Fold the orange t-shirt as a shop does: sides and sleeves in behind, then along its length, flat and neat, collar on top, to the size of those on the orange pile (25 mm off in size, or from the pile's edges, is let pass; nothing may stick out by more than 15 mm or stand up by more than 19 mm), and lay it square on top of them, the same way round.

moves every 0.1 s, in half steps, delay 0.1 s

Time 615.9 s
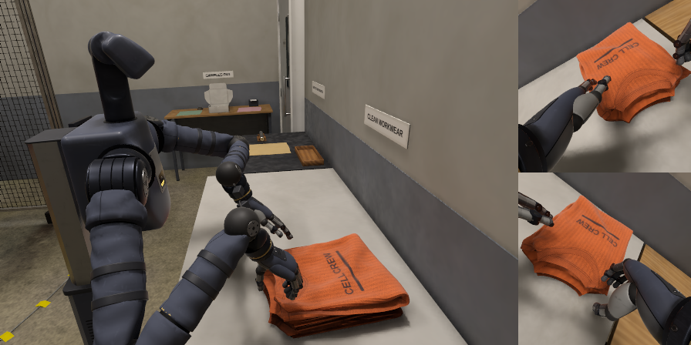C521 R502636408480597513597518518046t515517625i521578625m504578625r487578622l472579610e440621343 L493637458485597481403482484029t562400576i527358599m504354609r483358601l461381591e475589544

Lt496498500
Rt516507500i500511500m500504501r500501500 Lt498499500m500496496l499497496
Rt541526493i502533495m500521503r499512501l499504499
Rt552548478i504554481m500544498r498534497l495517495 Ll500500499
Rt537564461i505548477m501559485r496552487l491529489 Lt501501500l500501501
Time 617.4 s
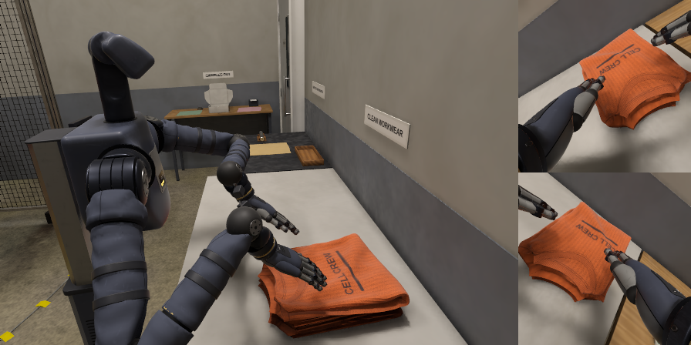C521 R506635408486598512597511522030t556604574i527643597m504653602r483644598l460622585e441621343 L497635458491598484402489486030t556396575i527356597m505346602r482355598l461380589e475588544

R530494502500490487500 L529494506505506488500
R533494502500490484500e502502504 L532494506504506485500
R534494503500490484500e502504507 L532494506504506485500
R536496504502490486500e506500502 L532496506504506485500
R539496504502490486500e509488489 L536498507504504485500
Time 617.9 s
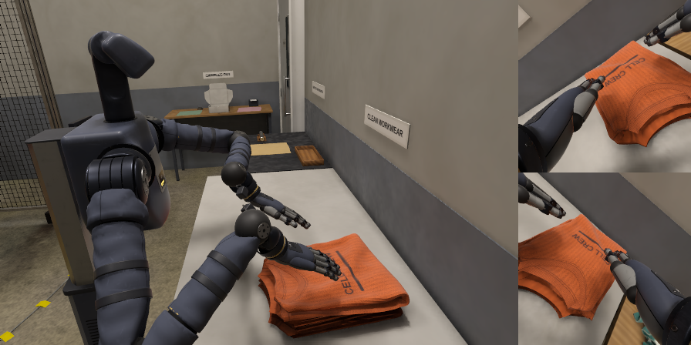C521 R515634409497599511595500530030t556604574i527643597m504653602r483644598l460622585e443620343 L505634460502599488400501491030t556396575i527356597m505346602r482355598l461380589e476585544

R539498504501492483500e511476481 L539498507504504485500
R540498502501492483500e512472476 L539496507504506485500
R540498502503492484500e514472480 L539498507504506485500
R541500504504492485500e515472482 L540500505503504484500
R544500503504492485500e517476489 L541500504503504484500
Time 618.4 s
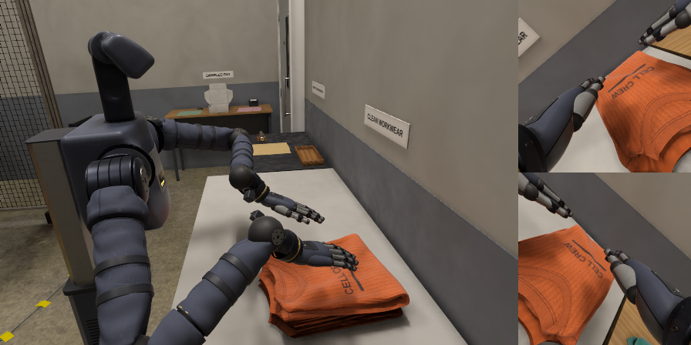C521 R528633410512598514591484539030t556604574i527643597m504653602r483644598l460622585e447614339 L517633462516598493401516497030t556396575i527356597m505346602r482355598l461380589e476583545

R546502505502494486500e517490499 L544502503503504487500
R550506509502494486500e523490501 L549506504503504487500
R553512511504494485500e524492502 L553512505503504484500
R558516512504496485500e527492505 L557516507503504484500
R558520515504496485500e530490507 L559520505503504487500
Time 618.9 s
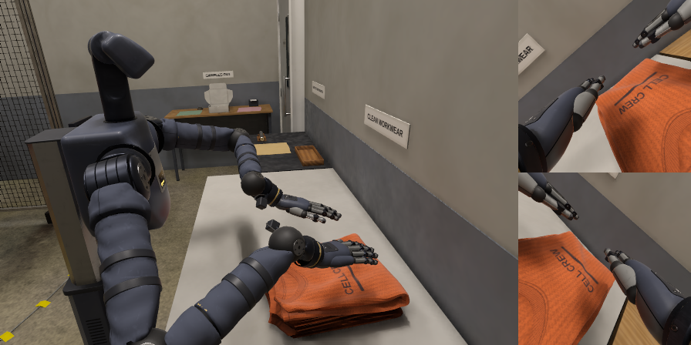C521 R542635412523596517585471544030t556604574i527643597m504653602r483644598l460622585e453610338 L531635463529595495404530502030t556396575i527356597m505346602r482355598l461380589e476583545

R557524517504494485500e529496512 L557524504502502486500
R555528515504496485500e528502516 L554530504502502486500
R550530516503496487500e527504518 L551532504502502488500
R545532515503496490500e526504519 L549532504502502488500
R539534512503498490500e524504518 L539534504501502490500
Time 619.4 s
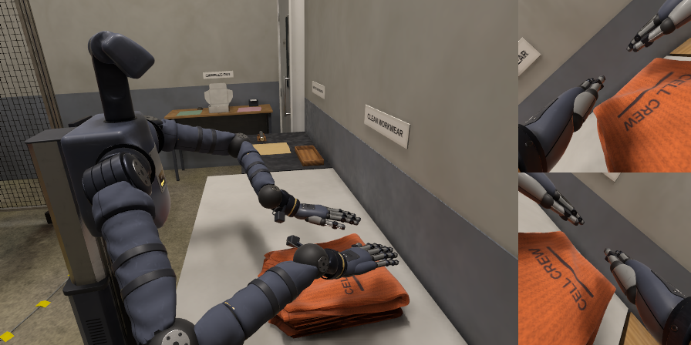C521 R558642417534592521578460547030t556604574i527643597m504653602r483644598l460622585e461609341 L547642464540592497409540505030t556396575i527356597m505346602r482355598l461380589e477586541

R532534511504498493500 L531534503501502493500
R523534509502498494500 L524534502500500494500
R515534507e508508515 L517532501500500494500
R506536502e506502508 L507534501
R503536500e502506507 L502536501
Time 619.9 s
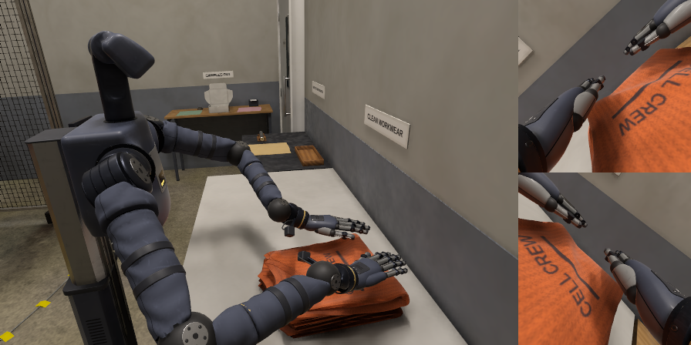C521 R565652419538589524576455548030t556604574i527643597m504653602r483644598l460622585e466611346 L555652465545589497411546506030t556396575i527356597m505346602r482355598l461380589e476593537

R500540500e498512509 L497540500
R499542502 L498542499
R499540502 L500540500
R500534500 L500534503e498514487
R498530499 L499530502
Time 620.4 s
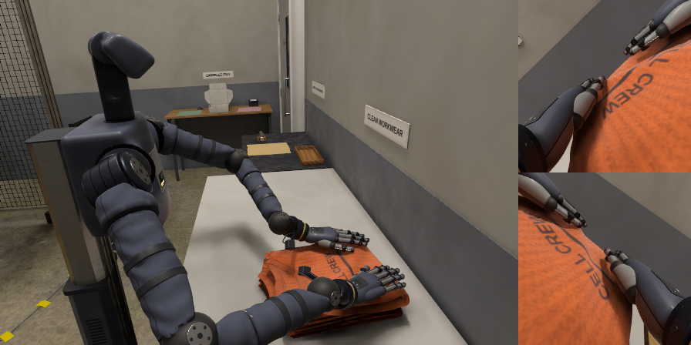C521 R565662419538589524576455547030t556604574i527643597m504653602r483644598l460622585e466614349 L555662465546589497411546506030t556396575i527356597m505346602r482355598l461380589e474599534

R498526499 L498524499
R500514500 L498516499
R500504500
Ll499497496
hold
Ll499497495
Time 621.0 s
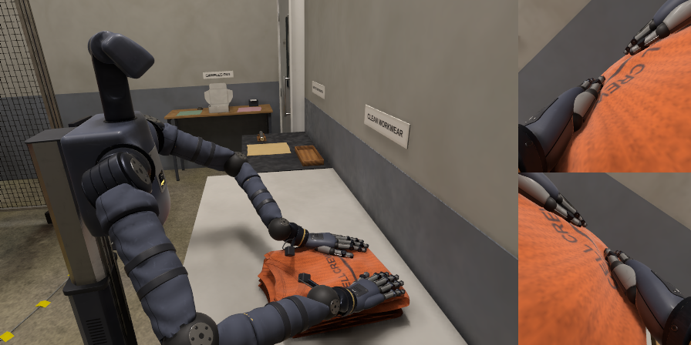C521 R565667419539589524576455547030t556604574i527643597m504653602r483644598l460622585e466615350 L555667465546589497411546506030t555396575i527356597m505346602r482355597l461379588e474602532

R500506500 L500506500l500501500
R500508500 L500508500l500498497
R500508500 L500508500l500501501
R500508500 L500510500l499497495
R500508500500500500500 L500510500l499497495
R500510500 L500508500l499496494
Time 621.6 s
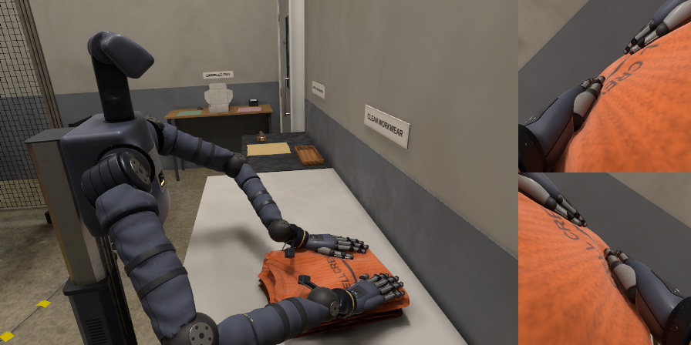C521 R565669419539589524575454547030t556604574i527643597m504653602r483645597l460623585e466616351 L555669465546589497412546506030t555396575i527356597m505346602r482355597l461380589e473603531

R500510500 L499510502t500500499m500501500l499499498
R500512500 L499512502r500501501l499499497
Lm499502501l499499496
R500512500 L500512500r500502502
Rr499499502 L500514500t502501501l499497492
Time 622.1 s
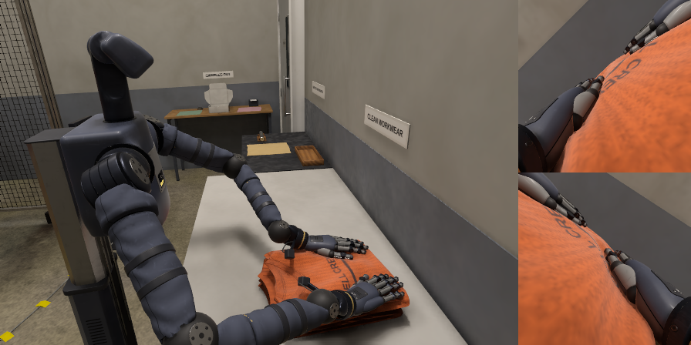C521 R565670419539589524575454547030t555604574i527644596m504654601r483646596l460623585e466616352 L555669465546589497412546506029t554396574i527356596m505346601r483354596l460378586e473603531

R498514499 L500514500i500501501l499498496
Rm500499501r499498503 Lm500502502l500500501
Ri500499502 Lt502501501m500502503r499502502l501502505
R501512498
Rr499498502
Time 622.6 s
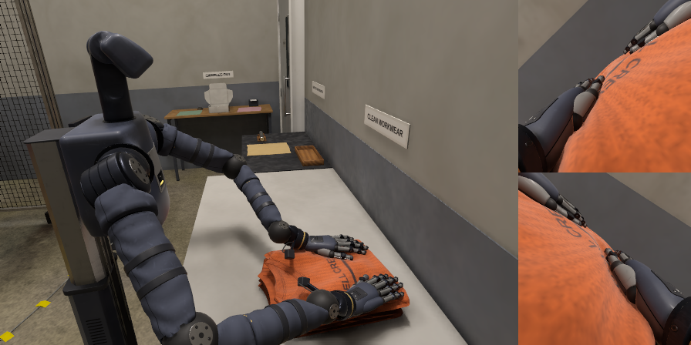C521 R565670419539589525575453547030t555604574i527644596m504654601r482646597l460623585e466616352 L555670465546589496412547506029t556396574i527356597m504346601r483355597l460376582e473603530

Lm500502503r499502503
Rr499498501 Ll500500501
Lt500500501
Rr499498501
Rt500500501m501499502l499500500 Lt501501501m501503503l500501501
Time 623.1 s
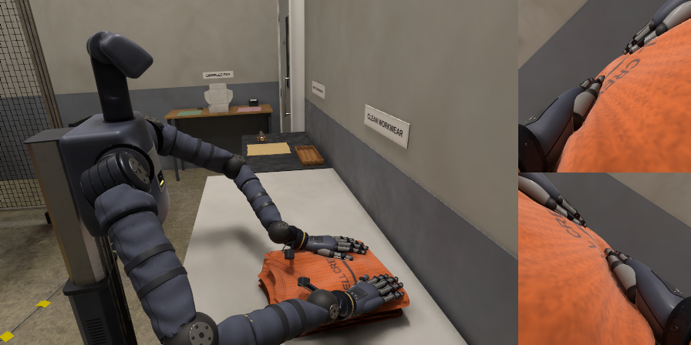C521 R565670419539589525575453547030t555604574i527644597m504654601r482645597l460623585e466616352 L555670465547588496412547506030t556396574i527357597m504346601r482355597l460377585e473604530

Rt499500501r500498502 Lt499500501
Ri501498502 Lt501501501
Rm500499500r500498503
Rm500500499l500500501 Lt500500501
Lt501500500
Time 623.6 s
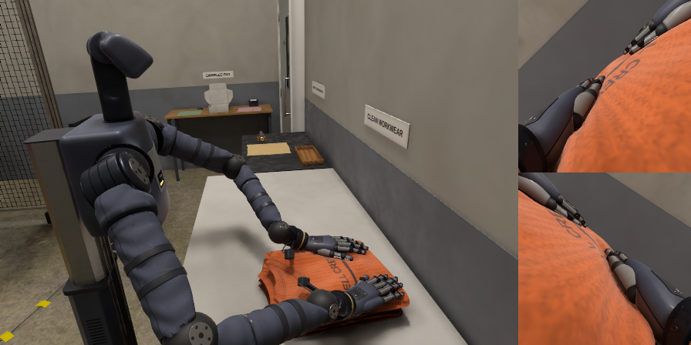C521 R565670419540588525575453547029t554604574i527643597m505654602r482645597l459623585e466617352 L555670465547588496412547506030t556396575i527357597m505347602r482355598l460377585e473604530

Ri500499501m500500498l501500501
Rl500501499 Lt502501500
Rm500500498l500501498 Lt500500501r500503502
Rm500500497 Lm500502503l501500500
Rm500501496 Lr500502501
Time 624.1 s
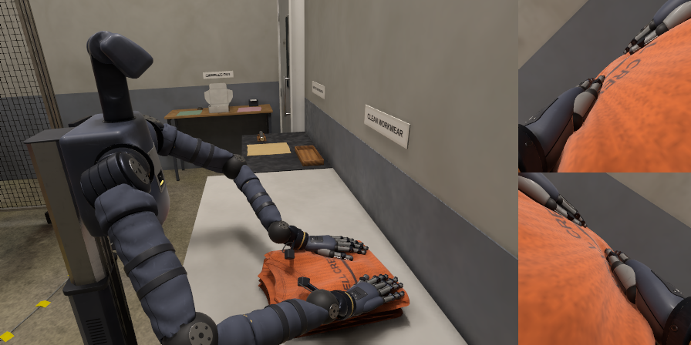C521 R565670419540588525575453547029t554604574i527643597m505653603r482644598l460623585e466617352 L555670465547588496412547506029t557396574i527357597m505347602r483356598l460377585e473603530

Rm500503494l500501499 Lt501501500m499502503
Ri500499501m500501497 Lt500501500m499502502
Rm500498502r500499502l500501498 Lr499502502
Rt499500501i500499501m500498504l500501498 Lt501500500m499501501
Rm500498505 Lt501500501i499501501m499502501r499502503l499500500
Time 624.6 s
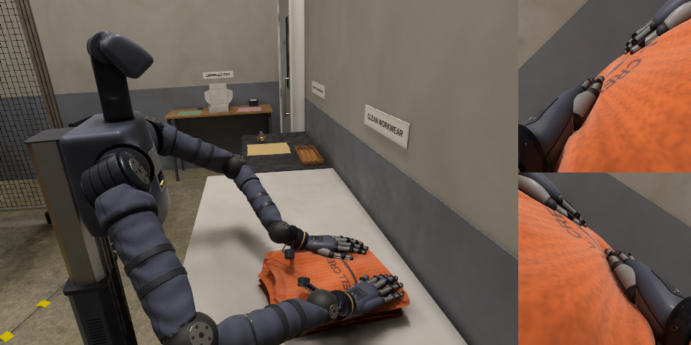C521 R565670419539589525575454547030t554604574i527643597m505654598r482645597l460624585e466616352 L555670465547588496412547506029t554396574i527357597m505347603r483356597l461377585e473603530

Rm500498504l500501498 Lt501500501
Rm500499501
Rl500501498 Lt501501500m500501502r499502502
Rr500498501l499502497 Ll500501500
Rt500499500m500500501l499502496 Li500500501
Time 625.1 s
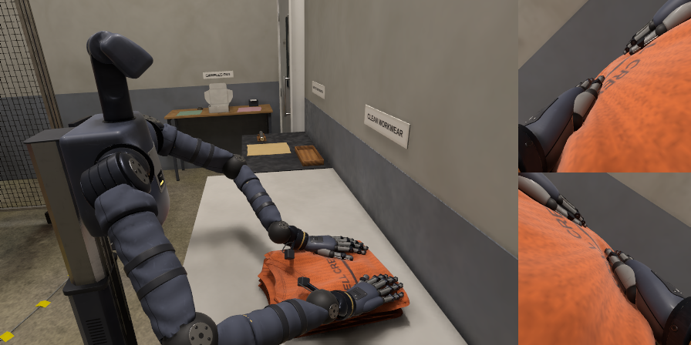C521 R565670419540588525575453547029t554604575i527643597m505654601r482645598l461622587e466617352 L555670465547588496412547506029t555396574i526357597m504347602r482355598l460377585e473603530

Rl499502495 Lt501501501
Rm499499502l499503495 Li501501501l500499500
Rl499503494 Ll500500501
Rt500500501r501498502l499504493 Lr499501502l500500501
Rt498500501l499504493
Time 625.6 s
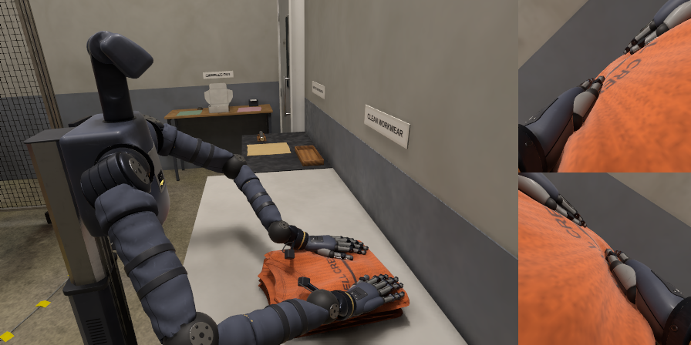C521 R565670419539589525575454547030t554604574i527643597m504654602r482645597l460624584e466616352 L555670465546588496412547506029t555396574i527357597m504347602r482355597l460377585e473603531

Rl500501498 Lt502501500
Rm500498501l500499500
Rt498501500r500499503
Rt498501500 Ll501500499
Rl500501499 Lm500502501r499502503l501500499
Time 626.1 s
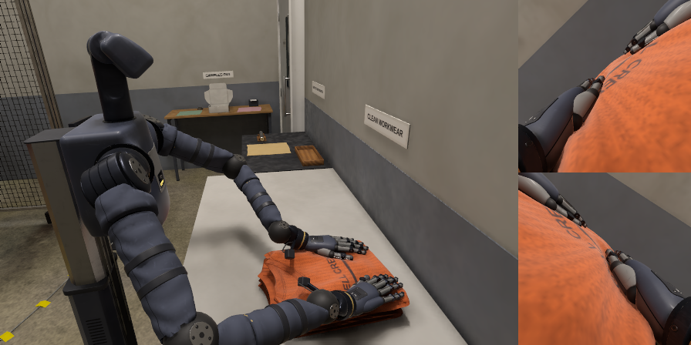C521 R565670419539589525575454547029t552605574i527643597m504653602r483645597l460623586e466616352 L555670465546589496412547506029t555396574i527357597m505347602r482355597l460377585e473603531

Rt499500501r499499501 Lt501501501l500500499
Rr499500499l500501498 Lm499501501r499502502l500499497
Rl500501498 Li499500500m499501501r499500500l500501499
R501510498m500499502r499500499 L498510499r499500500l500500498
R501500498l500501499 L498500499l499499496
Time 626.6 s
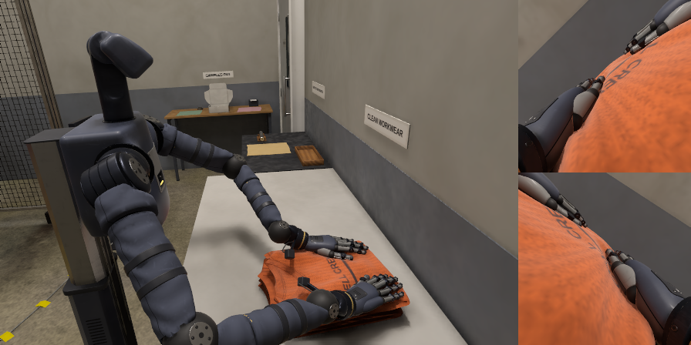C521 R565670419540589525575453547029t552605574i527643597m504653602r483644599l460622586e466616352 L555670465547588496412547506029t555397574i527357597m504347602r482355598l461379588e473603531

R500486497r499501498 L500486500t499500500r500500499l498495491
R501472498r499502497 L500472500t498500500m500500501r500500498l499496491
R500460500m500501499r499502496l500501498 L500460500t497499500r500500498l500499499
R500450500t503500500i500501499 L500452500t499499500m500499500r501500500l501501504e511470515
R500448500t504499499r500503497 L500450500t502499500m500500499l501502505e512468513
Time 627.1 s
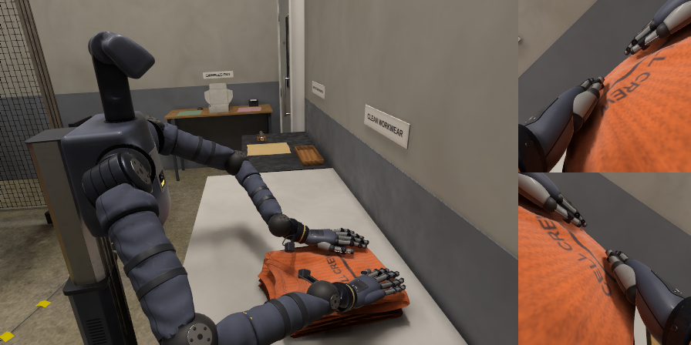C521 R565663419539589524576455547028t551605575i527643598m504653603r482642601l460623585e466615349 L555663465546589497411546506029t553396575i526357597m504347603r482355596l460375581e474601533

R497452500l500501499 L497454500e508470515
R493458499t501500500r500503496 L493458499m500498498
R481462497r500502497 L484462497m500497497
R471464494r500500499l499501498 L476464498502500501500t499500500
R462466492499500502500t501500500r500499501 L466468497500500503500t499499500m500498497
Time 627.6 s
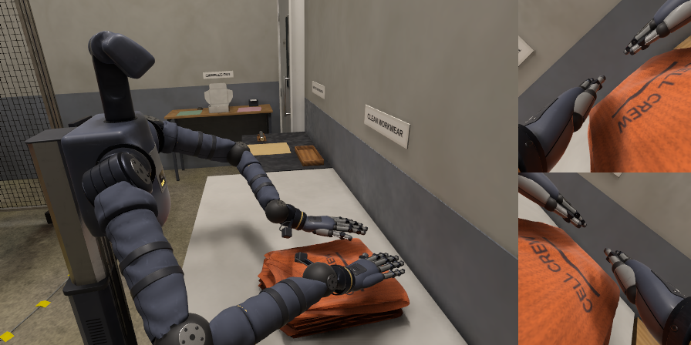C521 R562650419539589524575455547030t555604574i527643597m504653602r482646596l460623585e465610345 L552651465546589497411546506030t556396574i526357597m504346602r483356598l460377585e476593537

R458472491t501500500 L460472495500500503500t501500500m500499499
R454478490499500502500l500501499 L457476495t501500500m500501500e500488513
R452482491500500503500t501500500 L457482495500500503500e500488513
R455486491500500503500l500502498 L460488495t501500500
R465490492499500502500l500502498 L466490497
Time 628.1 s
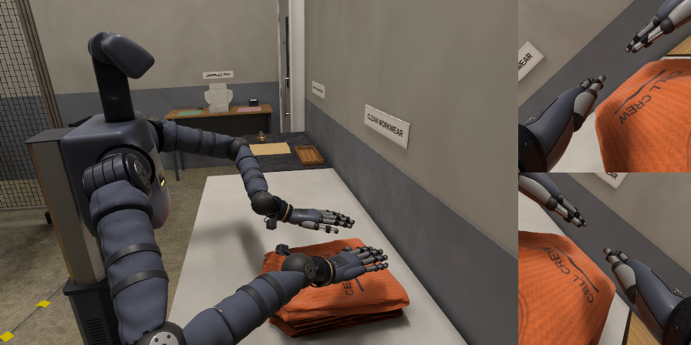C521 R550644416537590523576456547030t557603574i527643597m504653602r482645598l460623586e458607337 L541644463544590497410544506029t556396574i526357597m504347602r483356598l460377585e475590542

R480496496t498501500 L480496499502500501500
R494500500499500502500 Lt499500500
hold
Rt501500500l500499500 Lt498499500
R500504500 L500502500
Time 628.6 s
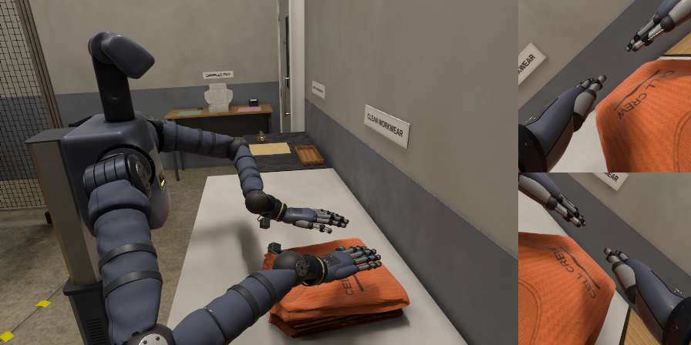C521 R546643415537590522577457548030t556604574i527643597m504653602r482645598l460624584e455605335 L537643463543590497410543507030t558397574i526357597m504347601r483356598l460377585e475590543

R498516499501500498500l500499501 L498514499t498499500
R497532497t499500500 L498530499498500499500
R498548499t499500500 L500548500t501501500e494524492
R500560500t499500500 L500558500t500501500e493526489
R502562501 L499562502t501500500e490530487
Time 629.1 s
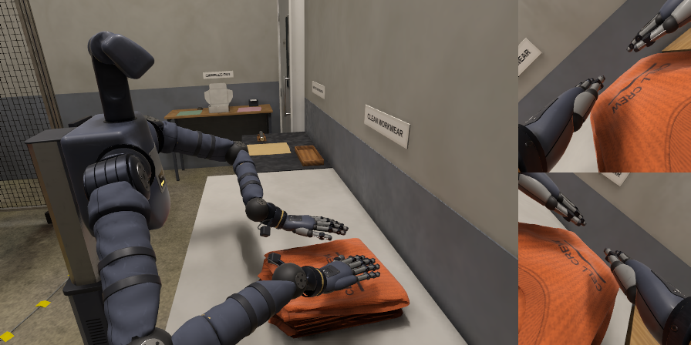C521 R546651415537590523577456547030t556604574i527643597m504653602r482645598l460623585e453608336 L537651463544590497410544506029t556396574i526357597m504347601r483356598l460377585e474594541

R500558500 L500558500e490530487
R497550500 L498550499e492526488
R499540502 L497540500t499500500
R500532500 L499532502
R500526500 L500526500
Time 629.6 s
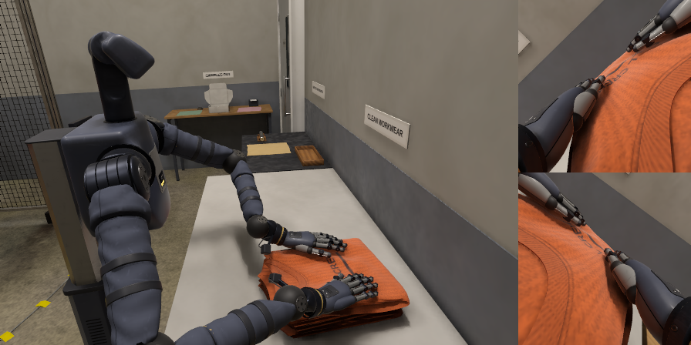C521 R546665415537590523576456547030t556604574i527643597m504653602r482645598l460623585e451615341 L537665463543590497410544506029t556396574i526357597m504347601r483356598l460377585e471601538

R500520500 L500520500
R500516500 L500516500
R499510502 L500510500
R500508500 L500506500i501500500m501500501
Rr501500500
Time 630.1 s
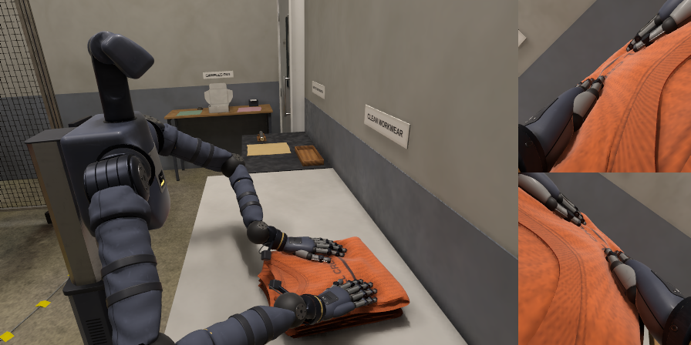C521 R546669415537590523576456547030t555604574i527644596m504654601r482645597l460623585e450617343 L537669463544590497410544506030t555396574i526357597m504346601r483355597l460377585e470605537

R500504500 L500504500m501501502r499500500
Rt500500501
R500502500i500499501m500499501 L500502500m500502502
R500492500 L500492500r500501501
R500478500m501498501 L500478500m500502502e508482506
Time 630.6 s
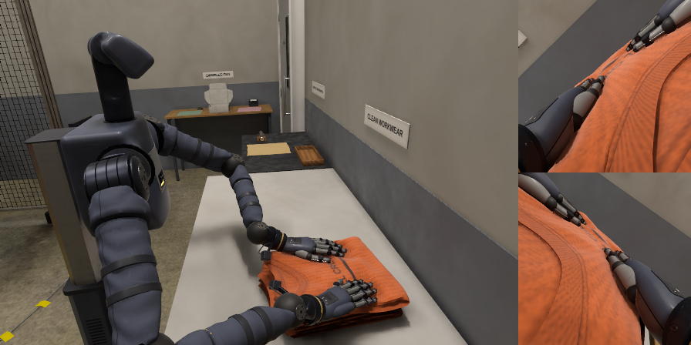C521 R546669415538590523576456547030t556604574i527644597m504654601r482645597l460623585e450617343 L537669463544590497411544506030t555396574i527356596m504346602r482355597l460377585e470605537

R500466500t501499500 L502466501
R500460500m500501500 L500460500m500499500
R500458500t500500499 L499460502
R496462499 L497460500
R477472496t499501500 L480472496e505486507
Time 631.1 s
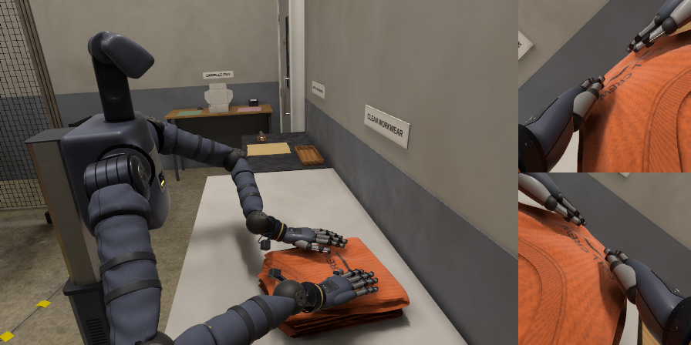C521 R546659415537590523576456547030t556604574i527643597m504654602r483645597l460623585e451613340 L537659463544590497410544506030t555396574i527356597m504346602r482356598l460377585e472600539

R455482494502498501500 L458482491m500500499e500494506
R432492490e444492476 L435492487m500499499e495510503
R421500488501498498500m500500499e425504484 L423502482m500500499e490520499
R431510489t501499500e431506492 L434508486e488522495
R451518493500498500500m500500499e449506499 L451518490e490520494
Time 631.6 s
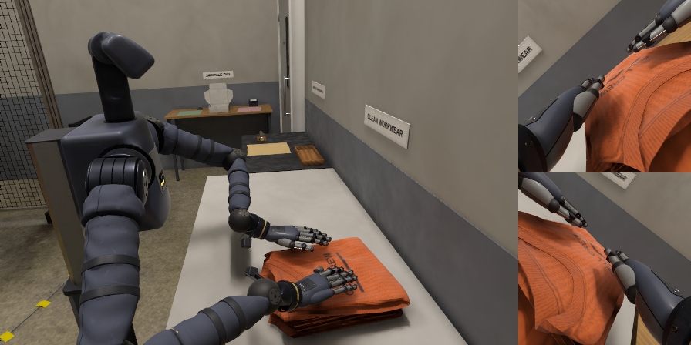C521 R530657412537590524576456548029t555604574i527643597m504652604r483645597l460623585e440611334 L522656460544590497410544506030t555396574i527356597m504346602r482356598l460377585e471601541

R476532498t500499500m500499500e469516508 L477532496
R494542500t500501500m500499500e486522514 L496542499
R502542501m500504495e494522516 L501542498
R500536500e496518515 L500536500
R498528499e495514512 L499528502
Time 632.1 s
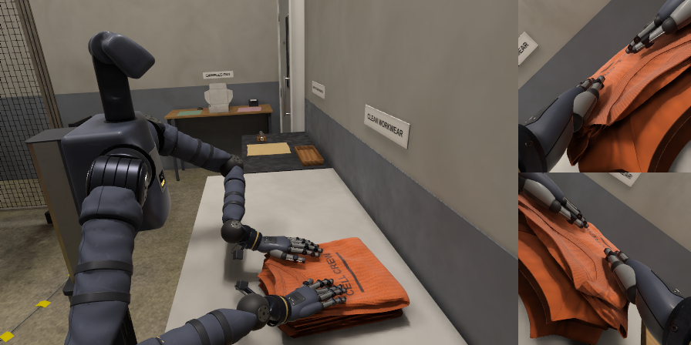C521 R526666412537590524575456549027t556604574i527643597m504649608r483645597l460623585e432615336 L517666459544590497410544506029t555396574i527356597m504347601r482356598l460377585e468606538

R500520500 L500520500
R500512500m500500499 L500512500
R500510500m500500499 L500508500m500500501
Rm500500498
Rm500501497 Lm500501502r500500501
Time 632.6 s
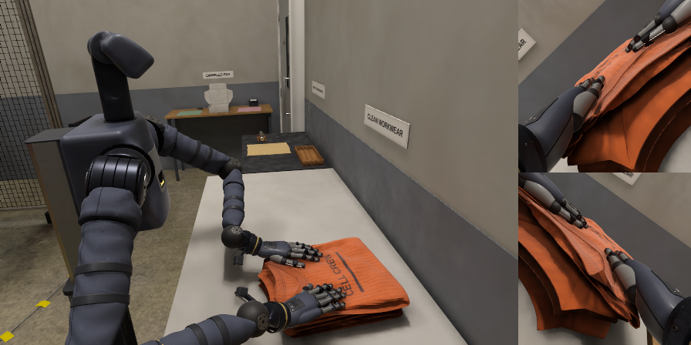C521 R526669412538589525575455548029t555604574i527643597m504652604r483645597l460623585e430618338 L517669459544590497410544506030t555396574i527356596m504345600r482355597l460377585e467608537

Rt500499501m500501497 Li499501501m500502502
R501504498m500501496 L500500500
R500494500m500502495 L500492500
R500482500m499503492 L502480501r500501501
R500470500t501500500m499503494 L502468501m500501501
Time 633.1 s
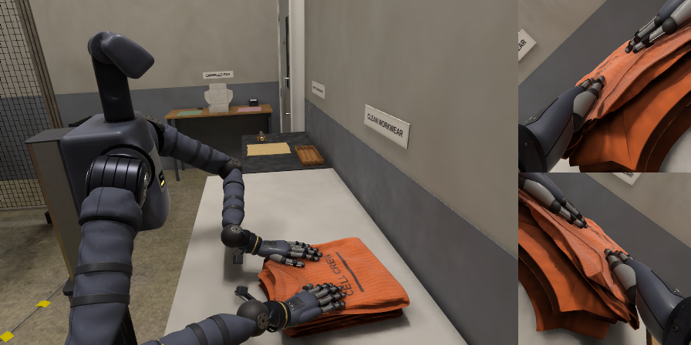C521 R526668412537589525575455549030t555604575i527643597m505654600r483645597l460623585e430617338 L517668459544590497410544506029t555396574i526357597m504347602r482355597l460377585e467608538

R500460500m500501500 L500462500e510480506
R500458500m500498505 L500458500i501500500m500500499r500500499e510478506
R500462500m500497506 L500462500m500499499e508482506
R500478500 L500480500
Rm500499502
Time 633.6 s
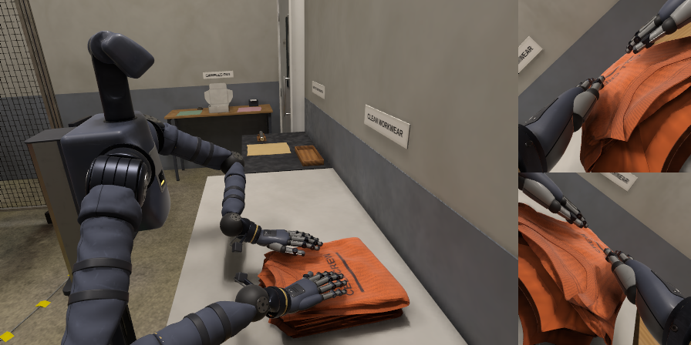C521 R526658412537590524575456549030t556604575i527643597m504654601r483645597l460623585e432613335 L517658459544590497410544506029t555396574i527357597m504347602r482356598l460377585e469604540

L500498500
hold
hold
R497498500 L497500500
R479492498499498502500 L480494496
R458488494 L457490492
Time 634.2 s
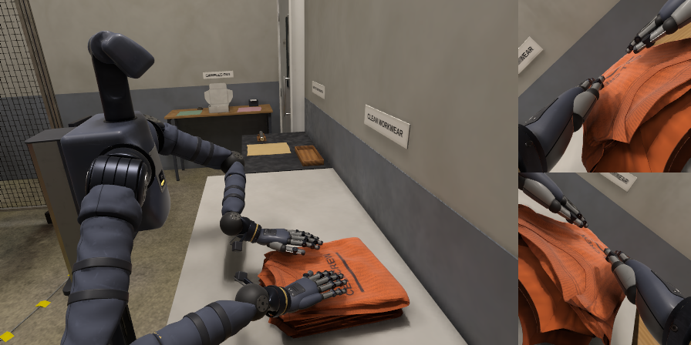C521 R526658412537590524575456549030t556604575i527643597m504653602r483645597l460623585e432612334 L517658459544590497410544506029t555396574i527357597m504346602r482355597l460377585e469603540

R437490488497496500500 L432492487502500501500e495514490
R421496485497494500500 L418498483500500503500e493522484
R431506486499494502500 L428506483e491526482
R451516490 L447516489e490524484
R474530496 L473530495502500501500
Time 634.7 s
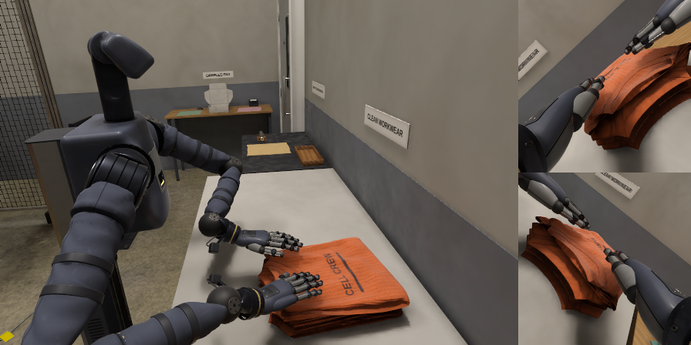C521 R509657408535591524574457553030t556604575i527643597m504653602r483645597l460623585e419605329 L500657455543590497410543506029t555396574i527357597m504346602r482355597l460377585e467608537

R493540499 L493540499
R502542501 L500542500
R502536501 L500536500
R500528500 L500528500
R498522499 L500522500
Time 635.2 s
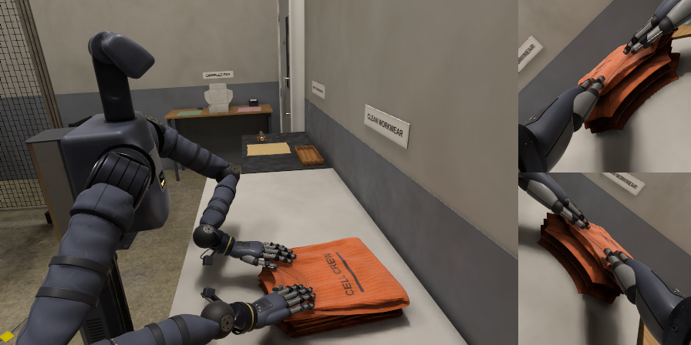C521 R506666408535591524574458553030t556604575i527643597m504653602r483645597l460623585e414610333 L496666454542591497410542507029t555396574i527357597m504346602r482355597l460377585e464614535

R500514500 L500514500e485516503
R500508500 L500508500e482518506
L499506502
Lr500501502
Rm501499501r499499501 Li500500501m500502502l499501501
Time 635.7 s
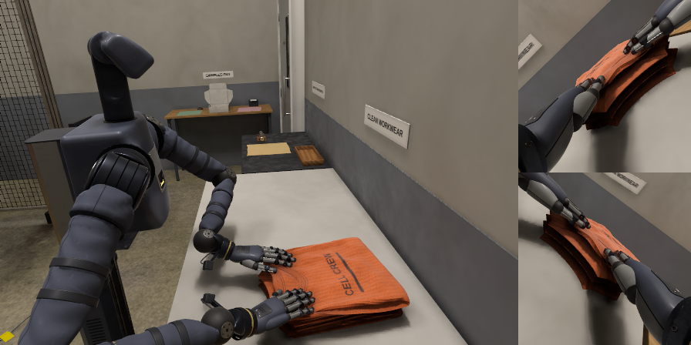C521 R506669408535590525573457553031t556604575i527644596m504654601r483646597l460623585e414611334 L496669454543590497410543506030t555396574i527356596m504345600r482354596l460377585e461617536

R500502500 Lt500500501
R500492500m501498502 L502494501m501502503r500502503
R500482500r500498502 L502482501i499500500m501502503
R500468500r500499501 L502468501m501502503
R500458500m499500500 L500458500t501500500i500499498m500501501l501500500
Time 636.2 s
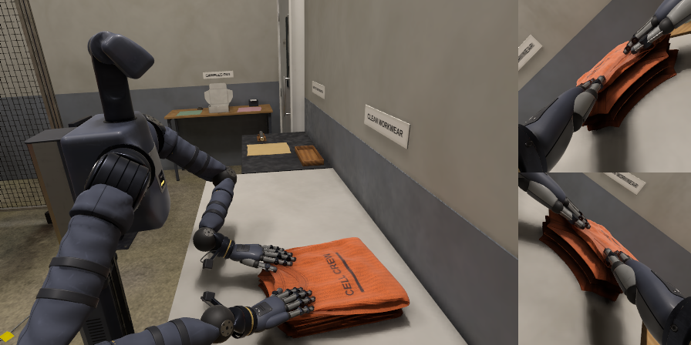C521 R506668408535590524574457553030t556604575i527643597m505653602r482645597l460623585e414610334 L496668454543590497410543507030t556396575i527356597m504346602r482355597l460377585e461616536

R500454500 L500454500m500500499r500500499e513482503
R500454500 L500454500m499499498e516480503
R503460500499500502500 L504458501500500503500i500499498r500500499
R506466500496502505500 L506464502500498506500t499500500i500499498r500501500
R509464502498504506500 L509464505499496507500r500497496
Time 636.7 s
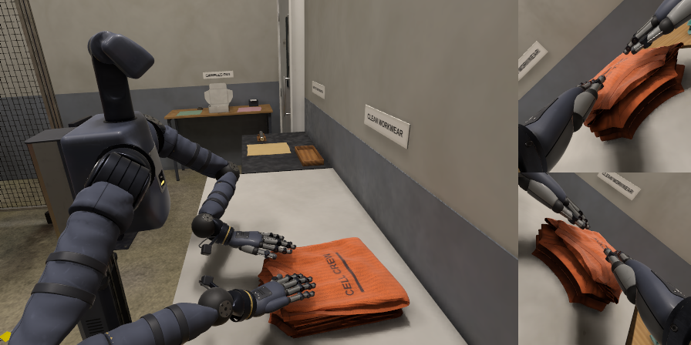C521 R506656408534591524574458553030t556604575i527643597m504653602r482644598l460623585e415605330 L497656455541591497409542506029t557396575i526358599m504347602r483358602l460378586e464612537

R512460502496504507500 L513462506501496508500
R514456502495506509500 L515458507501496508500e516476503
R520454501494506508500 L518454507501496508500e517472504
R523456504494506508500 L521454510501496511500e516474506
R525456505495506509500e549494497 L522456511501496511500e516472506
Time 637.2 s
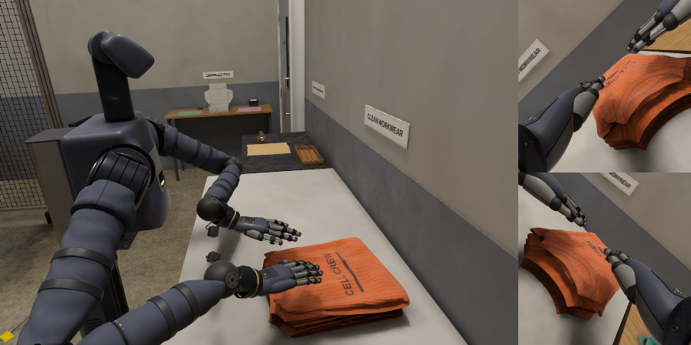C521 R509645408529594518579466551030t556604575i527643597m504653602r482644598l460623585e423601327 L500645456534594499406534503028t555396575i526359600m504347602r483358602l460378585e468607538

R526456504494506510500 L525458511501496511500e520462507
R529458503494506510500 L527458512500496513500e519462506
R531464503495508512500 L531462513498494512500e514470509
R533466504495508512500 L532466514498494512500
R537468505497506510500 L534468516497496513500
